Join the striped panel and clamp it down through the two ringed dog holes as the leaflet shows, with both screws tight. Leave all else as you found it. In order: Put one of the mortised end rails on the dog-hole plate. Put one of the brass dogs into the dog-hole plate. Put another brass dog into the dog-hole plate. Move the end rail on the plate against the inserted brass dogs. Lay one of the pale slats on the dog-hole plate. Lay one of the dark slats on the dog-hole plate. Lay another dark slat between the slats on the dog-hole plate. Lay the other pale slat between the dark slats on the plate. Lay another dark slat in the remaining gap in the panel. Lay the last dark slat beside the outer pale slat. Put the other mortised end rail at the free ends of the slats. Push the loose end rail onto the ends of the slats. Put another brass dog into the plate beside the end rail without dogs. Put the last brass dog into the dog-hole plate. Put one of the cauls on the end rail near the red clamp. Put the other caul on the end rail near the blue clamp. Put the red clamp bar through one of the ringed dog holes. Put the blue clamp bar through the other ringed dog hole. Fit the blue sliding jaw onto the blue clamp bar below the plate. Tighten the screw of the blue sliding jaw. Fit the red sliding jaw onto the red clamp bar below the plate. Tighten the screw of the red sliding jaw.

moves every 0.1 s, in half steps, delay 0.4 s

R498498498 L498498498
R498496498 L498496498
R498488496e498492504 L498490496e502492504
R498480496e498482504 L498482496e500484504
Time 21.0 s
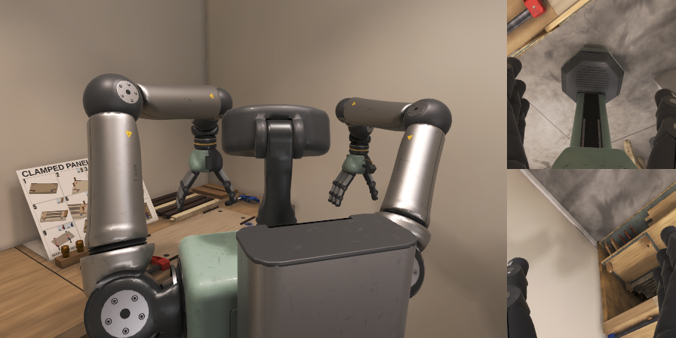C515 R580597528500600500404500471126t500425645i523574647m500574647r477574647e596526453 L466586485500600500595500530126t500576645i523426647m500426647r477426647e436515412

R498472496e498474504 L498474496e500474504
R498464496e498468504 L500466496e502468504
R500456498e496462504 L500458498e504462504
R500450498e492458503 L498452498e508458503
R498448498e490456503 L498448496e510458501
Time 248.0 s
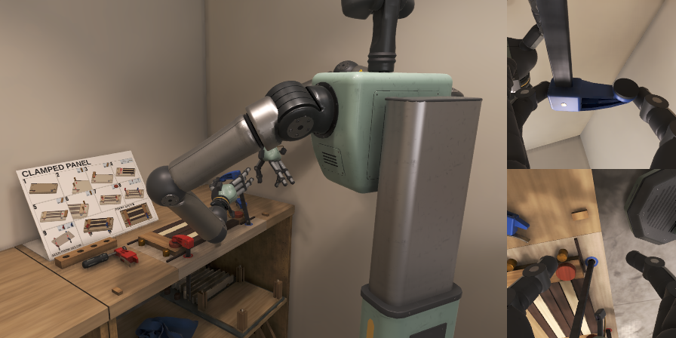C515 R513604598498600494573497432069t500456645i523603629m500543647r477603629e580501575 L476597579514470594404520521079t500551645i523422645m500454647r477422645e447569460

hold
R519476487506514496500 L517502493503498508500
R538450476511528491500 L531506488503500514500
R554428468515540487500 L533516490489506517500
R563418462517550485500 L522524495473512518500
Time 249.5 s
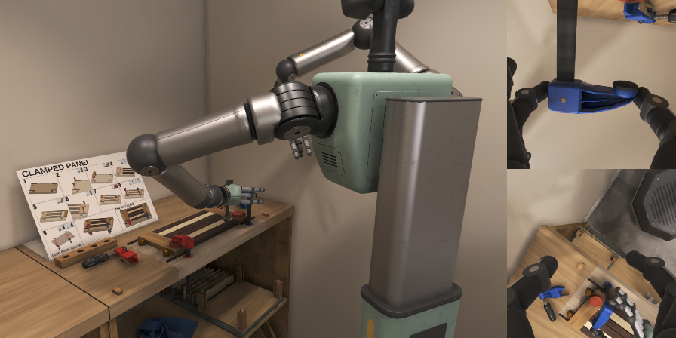C515 R543563579530595514498515401069t500456645i523603629m500543647r477603629e591461554 L487614579544533583412499547079t500551645i523422645m500454647r477422645e436545461

R523470486504518494500 L504530498483500511500
L504516498492500505500
L502508498
hold
hold
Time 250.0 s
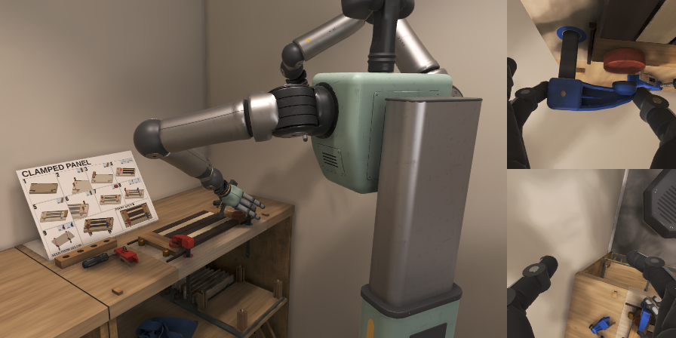C515 R557544572546588511464530412069t500456645i523603629m500543647r477603629e591450537 L488628581542569559418500558079t500551645i523422645m500454647r477422645e437542475

hold
hold
hold
R506500500
hold
R504498500
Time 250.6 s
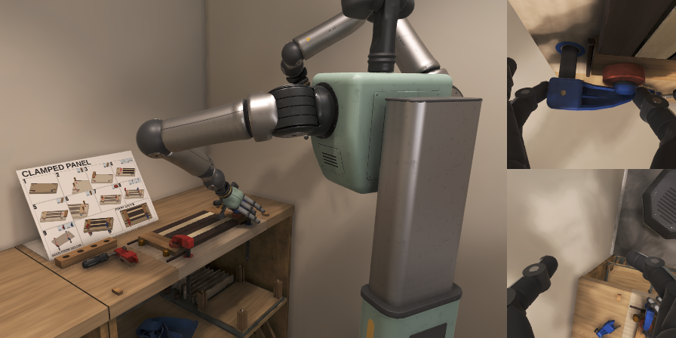C515 R557544571547588510463530412069t500456645i523603629m500543647r477603629e591451537 L488630581541571558418500558079t500551645i523422645m500454647r477422645e437542476

hold
hold
L504500498t500477498m500534494
Lt500492500m500512500
Lt500501500m500500501
R504500498 Lm500499500
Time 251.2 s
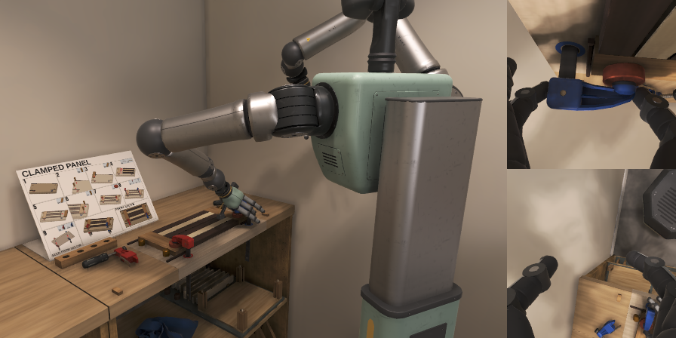C515 R557544572547588510463530412069t500456645i523603629m500543647r477603629e591451537 L488630581541571558418500558079t500551645i523422645m500454647r477422645e437542476

Lt500501500
Lm500500499
L502496498t500502501m500498500
L502494498t500503501m500497500
L500478496
L498462494t500503500i500490495m500496500r500490495
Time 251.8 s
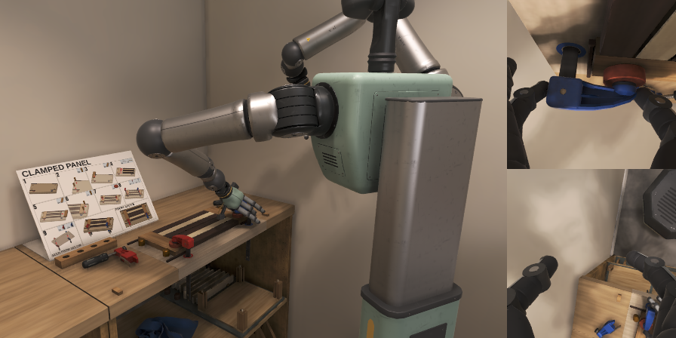C515 R557544572547588510463530412069t500456645i523603629m500543647r477603629e591451537 L488631581541571557418500558084t500553645i523422645m500451647r477422645e437542476

L497448492i500483490m500495500r500486492e493472489
L497446492t500502499i500483489r500483489
L498464496i500486490r500487491
Lt500500499i500491492r500489492
Li500494495r500493494
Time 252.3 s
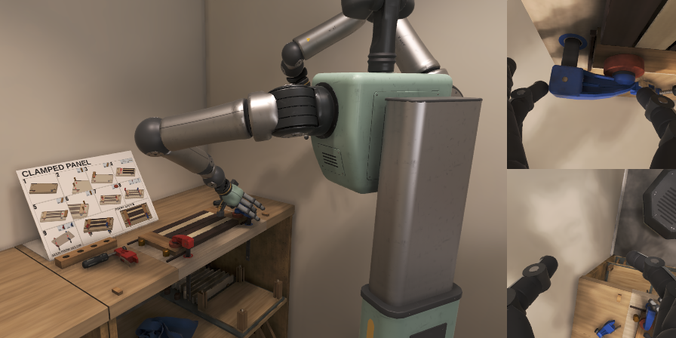C515 R557544572547588510463530412069t500456645i523603629m500543647r477603629e591451537 L487625580541571557418501558092t500557646i523417643m500447647r477417643e436538473

Lt500499500
L504498498i500496496r500499499
Lr500496496
L500490500503506508500t500497500i500497498m500502500r500496497
L496474506508516525500t500493500m500506500
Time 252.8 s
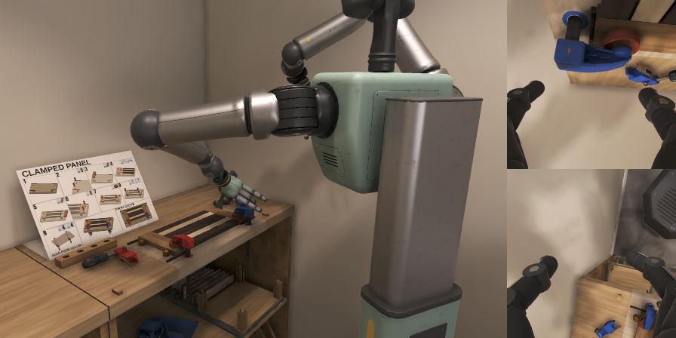C515 R557544572547588510463530412069t500456645i523603629m500543647r477603629e591451537 L487619579541571557418501558096t500558645i523401632m500444647r477399631e436536472

L491460513513528539500t500490500m500509500
L489450517517536549500t500490500m500511500
L489446517518540553500t500492500m500511500
L489444519520542555500t500494500m500511500
L489448521518542557500t500495500m500511500
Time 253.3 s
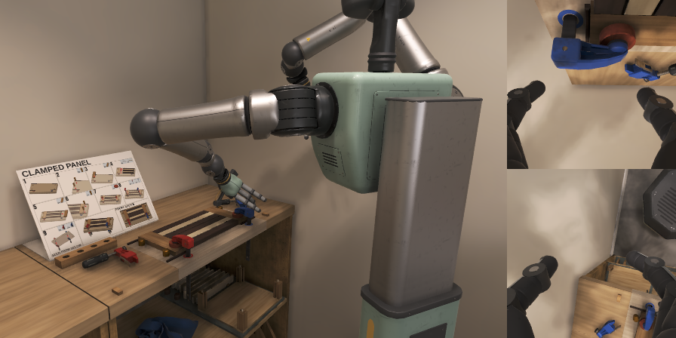C515 R557544572547588510463530412069t500456645i523603629m500543647r477603629e591451537 L486616580537573557424488564088t500554645i523398630m500448647r477398630e435533473

L490456525516542557500t500494500m500512500e504462534
L494468534512544557500t500492500m500511500
L497482542508546557500t500491500m500505500
L499498550502546556500t500489500m500504500
L502514556498544556500t500499500m500503499
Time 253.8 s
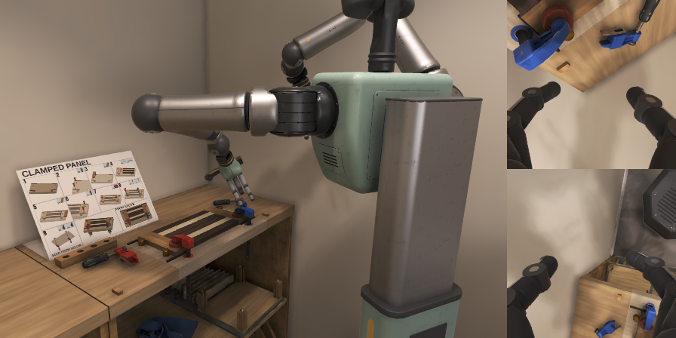C515 R557544572547588510463530412069t500456645i523603629m500543647r477603629e591451537 L481602586520578559471447580062t500544645i523398629m500464647r477398629e436523479

L508530565494544558500t500494499i500502502m500513497r500502502
L511542571490542557500t500498500i500499500m500501500r500500499
L513552577488542557500t500495500e582496620
L515558579486542557500t500496500m500494501e598504619
L515560579484542557500m500497500r500496496e613514614
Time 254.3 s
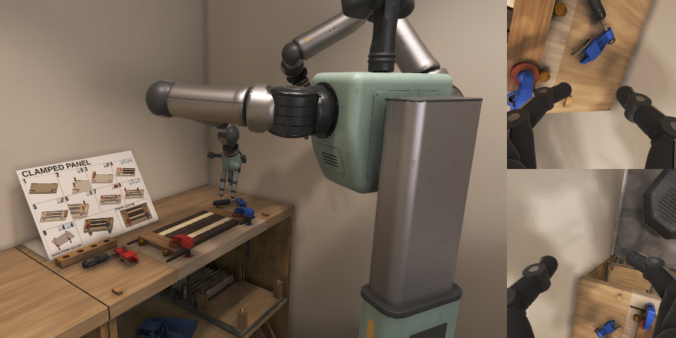C515 R557544572547588510463530412069t500456645i523603629m500543647r477603629e591451537 L480602600503582557538446575044t500535645i523398629m500473647r477398629e444517500

L515560577484540557500r500496496
L513554569489536551500
L512544555491530542500e591554552
L508528533494520528500e556548528
L503512510
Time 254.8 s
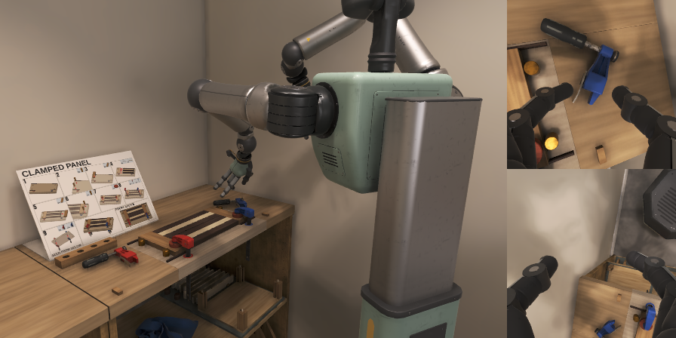C515 R557544572547588510463530412069t500456645i523603629m500543647r477603629e591450537 L482616619482585550581484557039t500530645i523398630m500473647r477401632e465517525

hold
Lr500496496
hold
hold
Lr500496496
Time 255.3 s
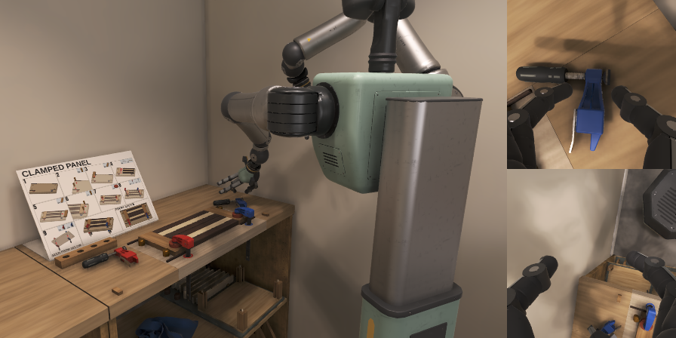C515 R557544572547588510463530412069t500456645i523603629m500543647r477603629e591451537 L484625632466580549592517536038t500529645i523398630m500473646r477401632e485527537

L500498498
hold
Lr500496496
hold
hold
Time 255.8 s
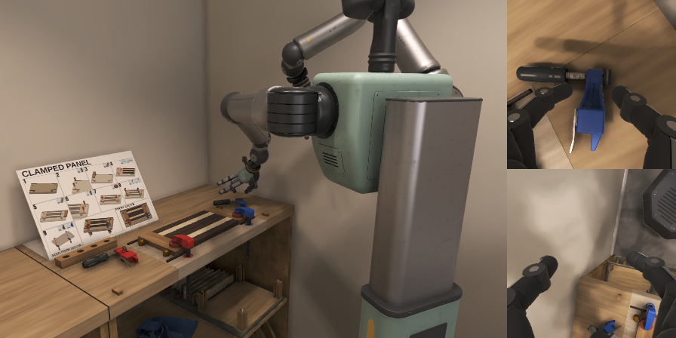C515 R557544572547588510463530412069t500456645i523603629m500543647r477603629e591451537 L483625632466580550592516536038t500529645i523398630m500473646r477401633e485527537

L498520498r500496496
L496538500
L498542500e512544501
L500536500e506546496
L500532498r500496496
L500524496
L502512496
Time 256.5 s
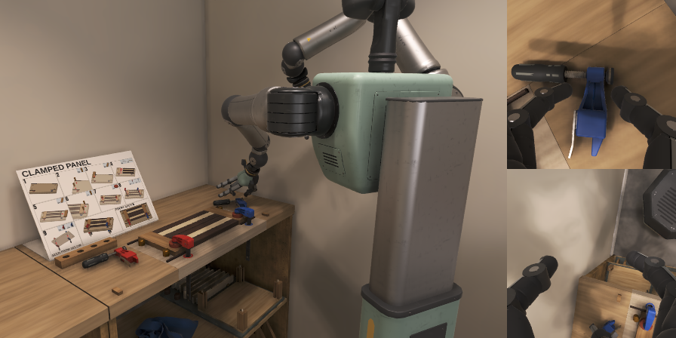C515 R557544572547588510463530412069t500456645i523603629m500543647r477603629e591451537 L483631633466580550592516536038t500529645i523398630m500473646r477402633e486532537

Lr500494494
hold
hold
Lt500498500i500499499m500503500r500496496
Lt500494500m500507500
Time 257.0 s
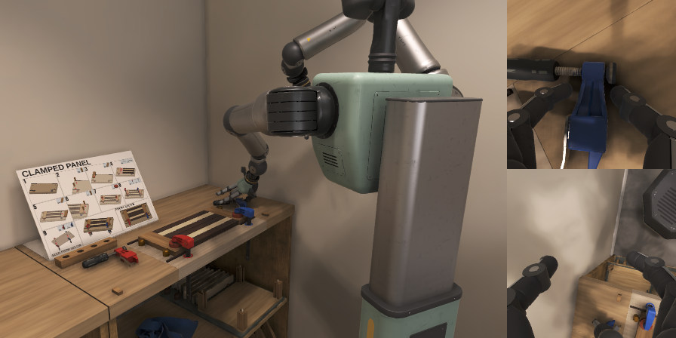C515 R557544572547588510463530412069t500456645i523603629m500543647r477603629e591451537 L482637633467580550592516536037t500528645i523398630m500473646r477402633e487537537

Lt500491500m500510500
Lt500489500m500510500
Lt500498500i500499499m500505499r500496497
Lt500492497i500501501m500515494r500498499
Lt500483492i500504503m500529485r500502501
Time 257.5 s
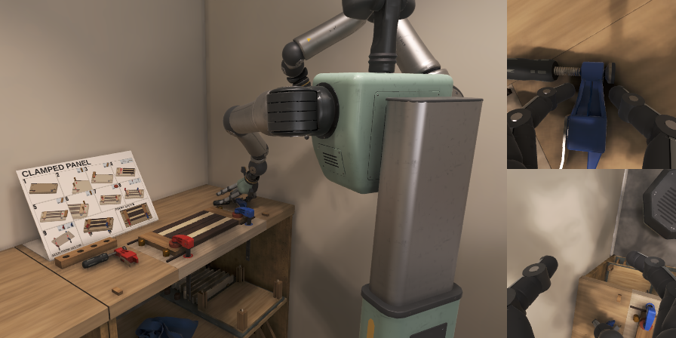C515 R557544572547588510463530412069t500456645i523603629m500543647r477603629e591451537 L483637633467580550592515536028t500524644i523399631m500479647r477401633e487537537

Lt500477489i500506505m500535480r500506505
L502484496i500507505r500507505
L502456496t500477490i500506505m500535481r500505503
L510430495499500488500i500507505r500504503
L525418486498500468500i500507504r500507504
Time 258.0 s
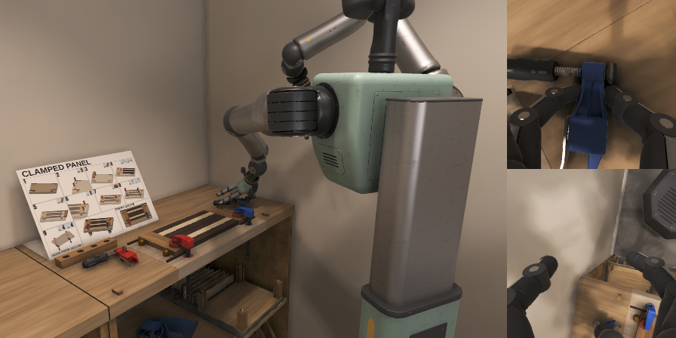C515 R557544572547588510463530412069t500456645i523603629m500543647r477603629e591451537 L482638633467580550592516536018t500520644i523402633m500484646r477403634e487537537

L540422477498500448500
L550432471499500432500i500504502m500535480r500504502
L556440470499500422500i500506503r500504502
L558446468499500420500i500506503r500505502
L557450460503500420500
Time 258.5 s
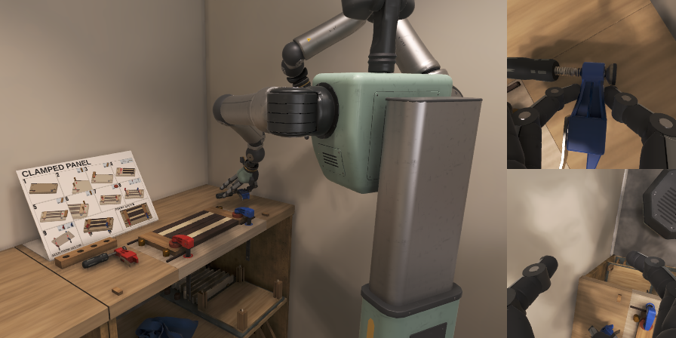C515 R557544572547588510463530412069t500456645i523603629m500543647r477603629e591451537 L487624631480585549593501536018t500519643i523412641m500484646r477412641e479528534

L556456448507500420500i500504502r500504502
L553462433515498421500
L548468419521494423500
L544478407527490428500
L543484397533484430500
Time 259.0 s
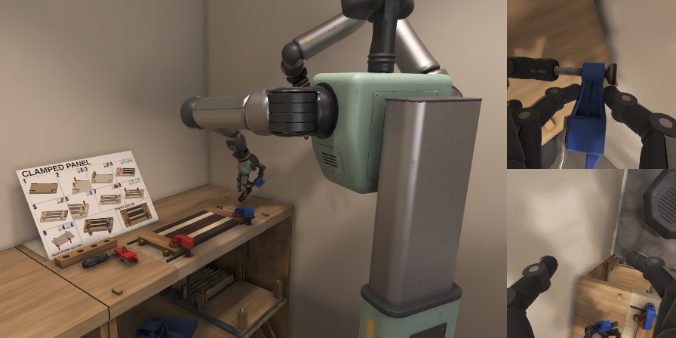C515 R557544572547588510463530412069t500456645i523603629m500543647r477603629e591451537 L504609620546573550566434536018t500519643i523420644m500483646r477420644e453533512

L537496390534472440500
L530510386533458454500
L524522385530448468500
L515532391525438482500e544582411
L508536404519438489500
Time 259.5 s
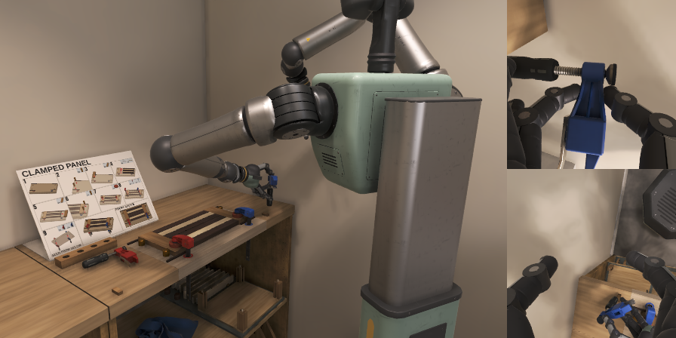C515 R557544572547588510463530412069t500456645i523603629m500543647r477603629e591451537 L516603595568518571507402517018t500519643i523421645m500483646r477421645e443558477

L505532424515450493500
L505520452508468497500
L505508480504484498500
hold
hold
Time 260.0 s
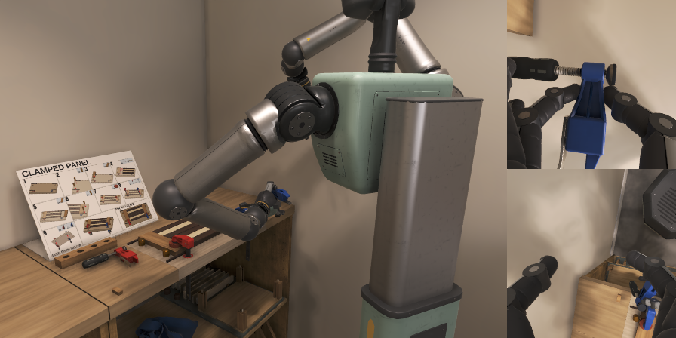C515 R557544572547588510463530412069t500456645i523603629m500543647r477603629e591451537 L518611568526491596488401494018t500519643i523422645m500483646r477421645e454579454

L502498498
R504500498 L504500498
R504504498e494508498 L504504498e498504504
R504514498e494516496 L504512498e498512504
R504522498e496526498 L502520500e498522500
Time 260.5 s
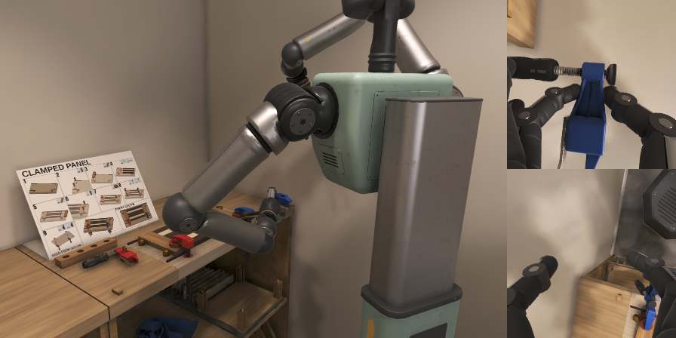C515 R557544572547588510463530412069t500456645i523603629m500543647r477603629e590451537 L518612566519489598488401491018t500519643i523422645m500483646r477421645e457583452

R504528498e496532500 L502528500e498530500
R504534498e496540500 L502534498e498536500
R504540498e496544500 L504540498e500540500
R504548498e496548506 L504548498e502544500
R504552498e493548508 L502550498e504546502
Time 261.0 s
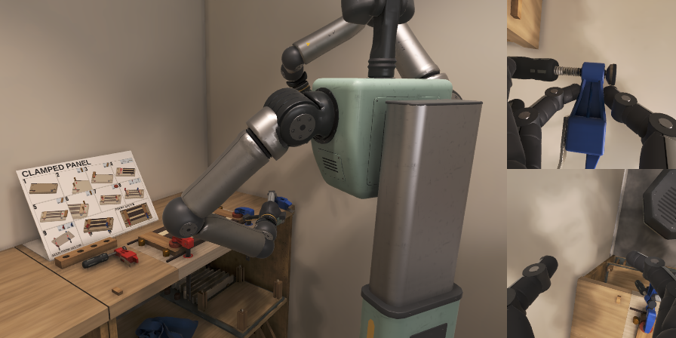C515 R557549572547588510463530412069t500456645i523603629m500543647r477603629e590456537 L518617566519489598488401491018t500519643i523422645m500483646r477421645e457587452

R502548498e494546506 L502546500e502544500
R502540498e496544502 L504538500e500540500
R504538498e496542500 L502536498e498538500
R504538498e496542500 L502538498e498538500
R504538498e496542500 L502536498e498538502
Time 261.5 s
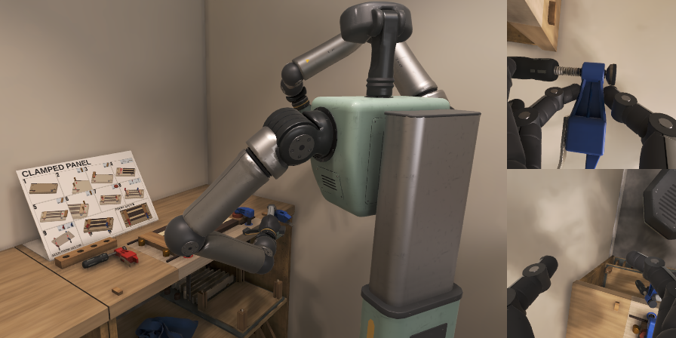C515 R557561572547588510463530412069t500456645i523603629m500543647r477603629e590465538 L518629566519489598488401491018t500519643i523422645m500483646r477421645e458597452

R504538498e496542500 L504536500e498538502
R504538498e496542500 L502538500e500540500
R504536498e496542500 L502536498e498540500
R502538498e496544500 L502538498e498540500
R502542498e494544502 L502540500e500542500
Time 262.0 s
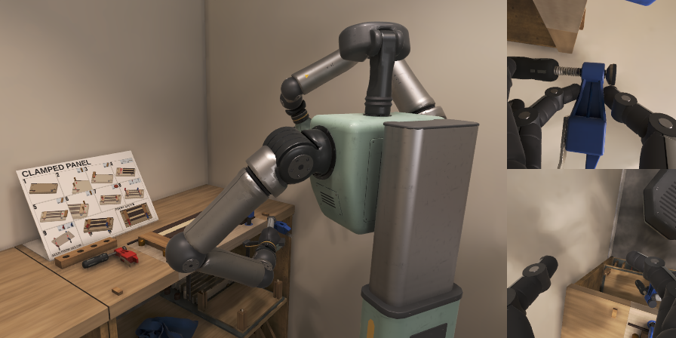C515 R557572572547588510463530412069t500456645i523603629m500543647r477603629e590477538 L518640566519489598488401491018t500519643i523422645m500483646r477421645e458609452

R504542498e496544502 L502540500e500540500
R504540498e496542500 L502536498e498540500
R504540498e496542500 L504538498e500540500
R504538498e496544500 L504538500e500540500
R502540500e496544500 L502538500e500540502
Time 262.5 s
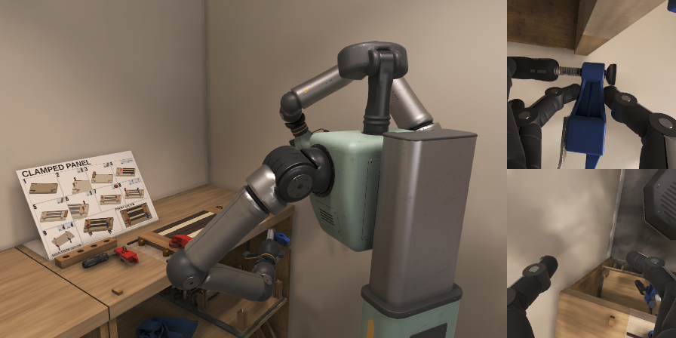C515 R557584572547588510463530412069t500456645i523603629m500543647r477603629e590488538 L518652566519489598488401491018t500519643i523422645m500483646r477421645e458620452

R502538500e496542500 L500536500e498538500
R504538498e496542502 L502538498e500538500
R504538498e496542500 L502536498e500538500
R502538498e496542500 L502538498e500540500
R502538498e496542500 L502538500e500540500
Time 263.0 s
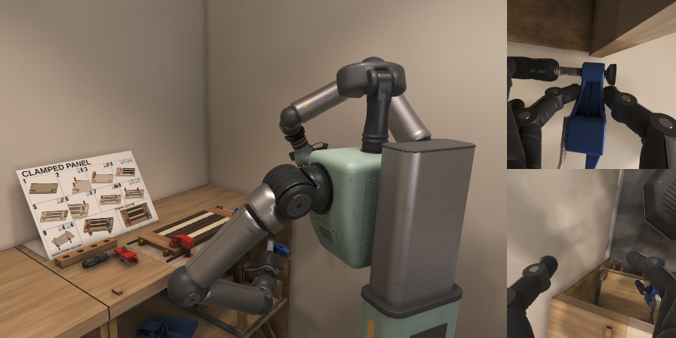C515 R557595572547588510463530412069t500456645i523603629m500543647r477603629e590500538 L518663566519489598488401491018t500519643i523422645m500483646r477421645e458631452

R502538498e496542500 L502536500e500538502
R504540498e496542500 L502538500e498540502
R504538498e496542500 L502538498e498540500
R504538498e496542500 L504538498e500540500
R502538498e496542500 L502536498e500540500
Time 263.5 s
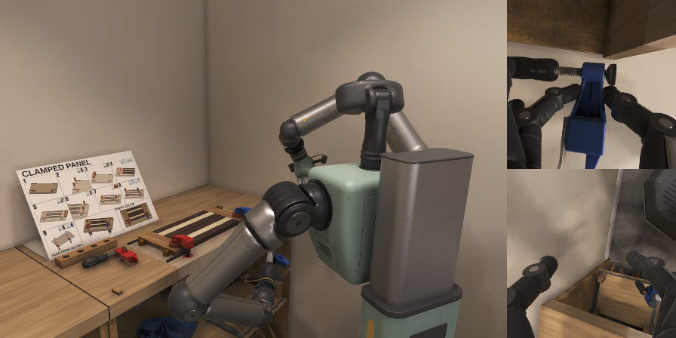C515 R557606572547588510463530412069t500456645i523603629m500543647r477603629e590511538 L518674566519489598488401491018t500519643i523422645m500483646r477421645e458642452

R502540500e496544502 L502538500e500540500
R502538500e496542500 L502536500e498538500
R504532498e496540496 L502530500e496536500
R504524498e497536492 L502522500e494532500
R502516498e496524494 L502514498e496522500
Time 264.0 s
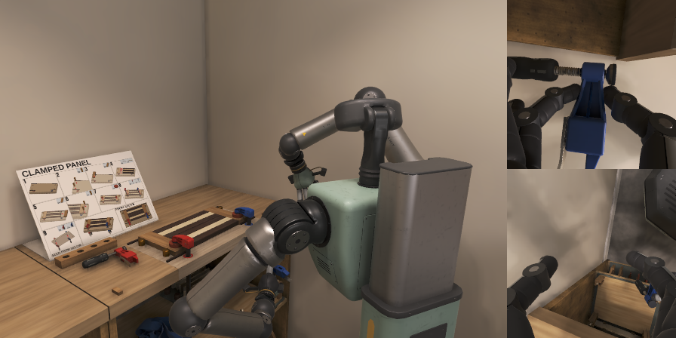C515 R557617572547588510463530412069t500456645i523603629m500543647r477603629e590522538 L518685566519489598488401491018t500519643i523422645m500483646r477421645e458654452

R502508498e496512498 L502508498
Re496504502
hold
hold
hold
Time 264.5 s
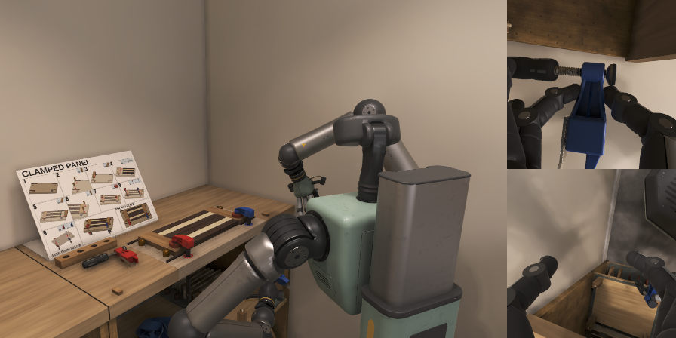C515 R557625572547588510463530412069t500456645i523603629m500543647r477603629e590532536 L518692566519489598488401491018t500519643i523422645m500483646r477421645e457663452

R478510495503502512500t500501500m500498500 L479500511500494500500
R453520491504502526500t500505500i500499501m500493500r500498502 L452500521498488502500
R433528487505504538500t500501500i500499500m500499500r500501500 L436500530498482502500
R417534482505506546500 L426502533498478502500
R409538480506506553500i500501499m500502500 L421500537498478502500
R405538480506506555500i500502498e530528562 L425498537500482500500
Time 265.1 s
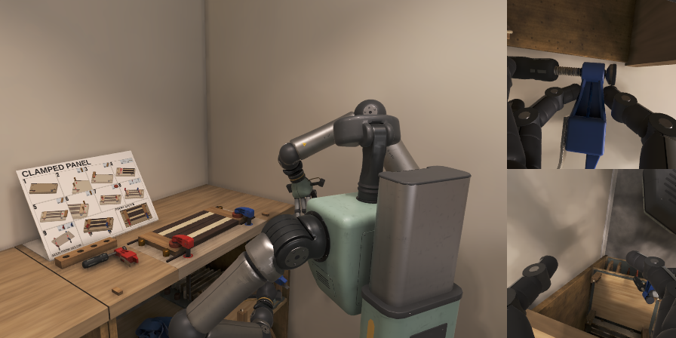C515 R553626571541590511460529413068t500456645i523603629m500542647r477603629e591532538 L515693567516489598488401491018t500519643i523422645m500483646r477421645e457663452

R409538480506506555500e521530552 L438494534500488500500
R415536480505506550500i500504496e511534545 L448490531500492500500
R431530483503504540500i500504496 L456490527
R451520487504502530500i500503498 L464490526
R474510492503502518500 L481494515
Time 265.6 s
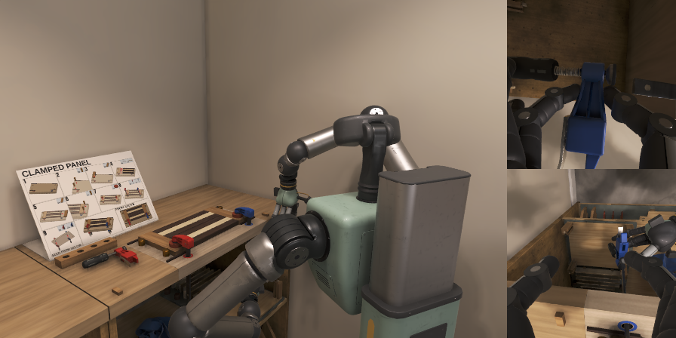C515 R528636567499599516446513417066t500457645i523600632m500541647r477602630e600537555 L494693577499490600491401490018t500519643i523422645m500483646r477421645e457663454

Ri500503497
R502500498 L502496498
hold
hold
hold
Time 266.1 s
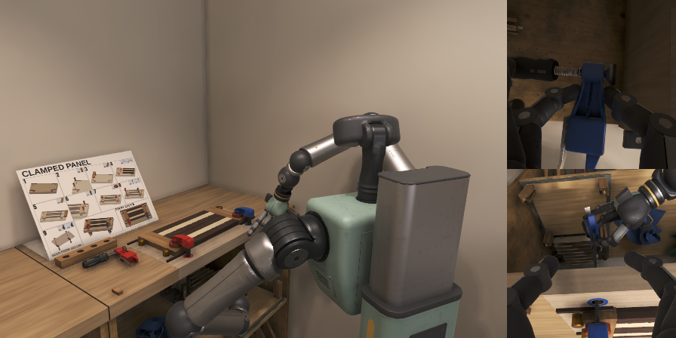C515 R513642565473594520440500420066t500457645i523601630m500541647r477602630e601544563 L484692583496491599491401490018t500519643i523422645m500483646r477421645e454661457

R494478506502498504500t500503500m500496500r500501499 L504494500502506502500
R481456513506498506500t500507500m500493500 L506490498504512502500
R471444520505500508500t500510500m500490500 L504486498502510500500
R464444524505500508500t500512500m500489500 L504486498
R462458528506500506500t500512500m500488500e485492485 L504484500
R462476528504500504500t500512500m500488500e475498488 L502482500
